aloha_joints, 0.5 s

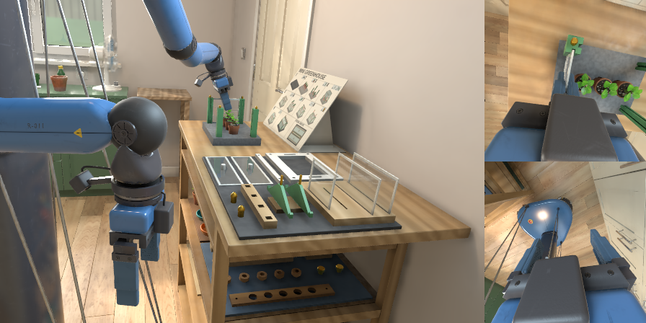R joints 7 -34 131 0 -96 -7, 225 -235 45, 0 0 -100, 0 -100 0, 94. L joints 80 42 48 18 -80 -64, 259 817 99, 33 11 -94, 30 -95 0, 6. Torso joints 831. Base. Camera 374 -694 393, -2 94 -33, 100 5 8
[1.392, 0.730, 0.840, 0.318, -1.404, -1.114, 0.07, 0.129, -0.598, 2.280, -0.001, -1.681, -0.130, 1.00, 0.831, 0.000, 0.000, 0.000]

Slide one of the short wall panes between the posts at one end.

[1.391, 0.728, 0.844, 0.318, -1.405, -1.113, 0.23, 0.130, -0.598, 2.280, -0.001, -1.681, -0.130, 1.00, 0.831, 0.000, 0.000, 0.000]
